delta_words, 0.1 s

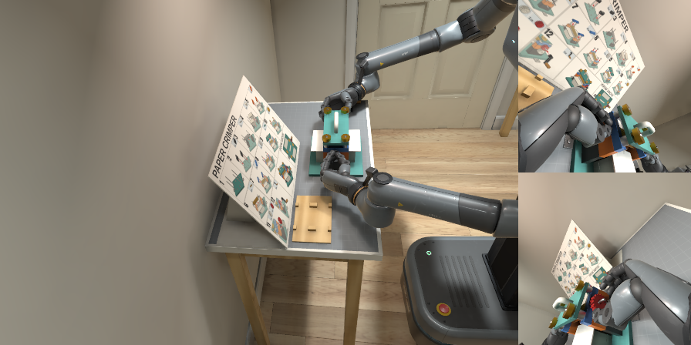R 150 721 981, -17 0 -99, -97 18 17, 37, tips 17 20 123, 26 73 125, 6 73 124, -13 40 66. L 119 722 785, 15 0 99, 97 -18 -15, 0, tips 16 -41 122, 24 -53 125, 6 -51 124, -13 -42 58. Base. Camera 1609, -9 69 72, 99 14 0

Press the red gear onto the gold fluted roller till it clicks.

R near 1t500499499i500500500m500501500r500500500 L right 0t500499500i500501499m500500500r500500502 B500500500
